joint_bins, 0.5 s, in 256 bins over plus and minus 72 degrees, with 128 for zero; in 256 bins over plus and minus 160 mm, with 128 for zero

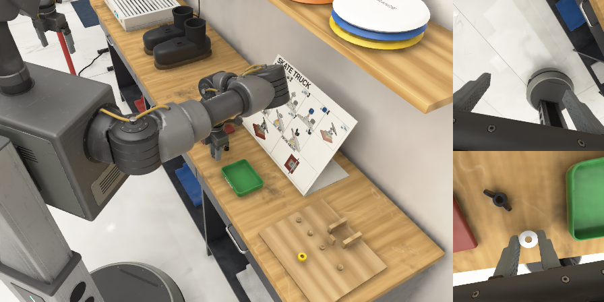R joints 86 31 -116 102 -63 -8 15, 482 -236 32, -1 0 -100, -58 -82 0, 27. L joints 122 47 -116 102 -84 21 142, 510 376 305, 0 0 -100, 0 -100 0, 110. Torso joints 756. Base. Camera -386 -660 1024, 64 28 -71, 40 -92 -1

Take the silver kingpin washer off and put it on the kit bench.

125 127 127 125 130 127 126 48 128 128 128 128 128 128 128 255 128 128 128 128
